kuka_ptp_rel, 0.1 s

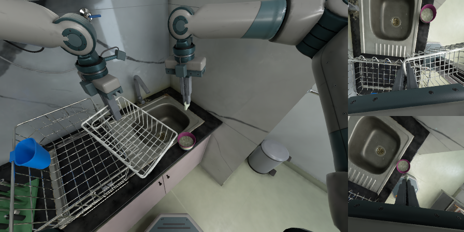R joints 112 19 -97 100 112 -94 104, 542 -52 1202, -5 -11 -99, -42 -90 13, 3. L joints 137 42 -126 127 117 -70 34, 460 214 1194, 0 -1 -100, -58 -82 0, 5. Torso joints 804. Base. Head 0 46. Camera 137 1 1530, 69 0 -72, 0 -100 0

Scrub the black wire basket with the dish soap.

R: GRIP(0.0)
L: GRIP(0.0)
SET_base({forward 0.3, left -0.3, turn_left -0.02})
